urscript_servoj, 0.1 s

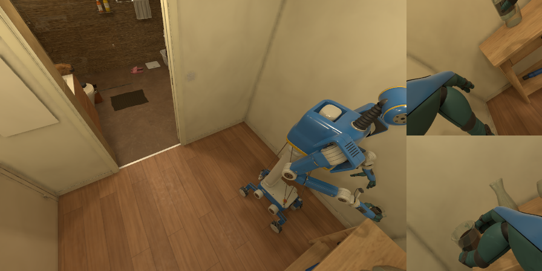R joints -22 10 -21 126 9 -27 73, 461 -59 1006, 49 82 -30, 86 -51 0, 42, tips 16 16 124, 21 72 125, 5 73 126. L joints -22 23 -26 144 -7 -82 29, 338 164 932, 0 0 -100, -100 0 0, 96, tips 15 12 123, 21 -106 124, 4 -106 125. Torso joints 734. Base. Camera -3 -1133 2065, -48 41 -77, 61 79 4
servoj([-0.3894, 0.1776, -0.3740, 2.2076, 0.1576, -0.4637, 1.2692]) # right
rq_move(144) # right
set_thumb([0.016, 0.016, 0.124]) # right
set_index([0.021, 0.072, 0.125]) # right
set_middle([0.005, 0.073, 0.126]) # right
servoj([-0.3790, 0.3937, -0.4619, 2.5068, -0.1251, -1.4225, 0.5051]) # left
rq_move(0) # left
set_thumb([0.015, 0.012, 0.123]) # left
set_index([0.021, -0.106, 0.124]) # left
set_middle([0.004, -0.106, 0.125]) # left
set_torso([0.734])
set_base([0.000, 0.000, 0.0000])

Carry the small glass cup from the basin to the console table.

servoj([-0.3774, 0.1784, -0.3702, 2.1921, 0.1620, -0.4592, 1.2702]) # right
rq_move(184) # right
set_thumb([0.018, 0.032, 0.122]) # right
set_index([0.021, 0.061, 0.122]) # right
set_middle([0.004, 0.066, 0.123]) # right
servoj([-0.3787, 0.3940, -0.4608, 2.5059, -0.1238, -1.4218, 0.5049]) # left
